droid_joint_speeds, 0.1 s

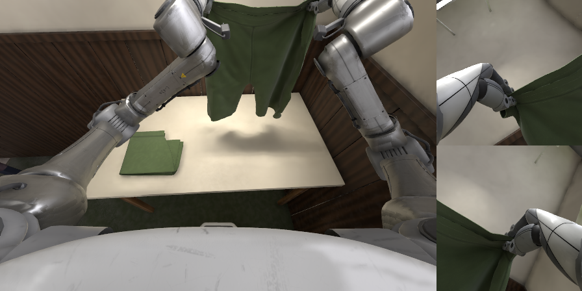R joints 39 46 -17 125 5 -61 49, 703 -258 611, 83 10 -54, 54 6 84, 0, tips 17 42 135, 26 54 136, 7 54 136, -11 52 131. L joints 57 23 -39 117 -15 -79 55, 703 31 612, 83 -10 -55, -54 7 -84, 0, tips 17 -41 135, 25 -53 135, 9 -55 137, -11 -52 132. Torso joints 857. Base. Camera 127 -1 761, 54 0 -84, 1 -100 0

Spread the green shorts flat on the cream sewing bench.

[0.13, -0.02, 0.00, -0.09, 0.01, -0.09, 0.01, 1.00, 0.000, 0.000, 0.000, 0.000, 0.000, 0.000, 0.000, 0.000, 0.000, 0.000, 0.000, 0.000, 0.10, -0.02, 0.05, -0.09, 0.04, -0.05, -0.03, 1.00, 0.000, 0.000, 0.000, 0.000, 0.000, 0.000, 0.000, 0.000, 0.000, 0.000, 0.000, 0.000, 0.000, 0.000, 0.000, 0.00]
